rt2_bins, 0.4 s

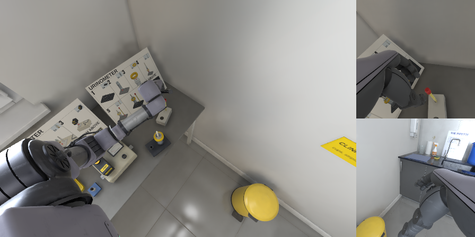R 250 -358 257, 54 1 -84, 31 -93 19, 96, tips 15 -12 123, 26 105 124, 5 106 125, -16 106 122, -40 102 103. L 469 488 222, 13 -9 -99, -56 -83 0, 39, tips 15 -20 125, 23 -73 126, 5 -74 126, -11 -40 66, -27 -38 59. Base. Head 49 64. Camera 201 48 967, 29 34 -90, 76 -65 0

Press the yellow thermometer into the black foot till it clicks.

0 128 128 128 128 128 128 0 128 128 128 128 128 128 128 128 128 128 128 128 128 128 128 134 126 94 128 129 128 199 128 123 128 127 134 128 128 134 128 128 128 128 128 128 128 128 128 128 128 128
